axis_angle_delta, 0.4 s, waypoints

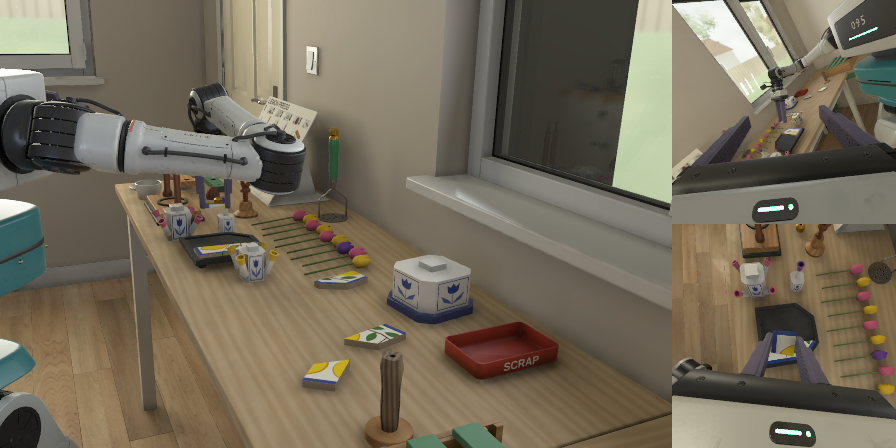R 506 -248 135, 42 19 -89, 42 -91 0, 42. L 454 158 310, -12 -99 -7, -90 14 -40, 128. Base. Camera -767 -887 521, 92 26 -30, 28 -96 2

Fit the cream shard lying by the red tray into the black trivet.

right position: 4.5 7.2 -5.0; rotation: 0.00 -0.03 1.00 11.3; gripper: 3.2
left position: 0.0 0.0 0.0; rotation: -0.95 0.03 -0.31 0.1
base: 0.0 0.0 0.0
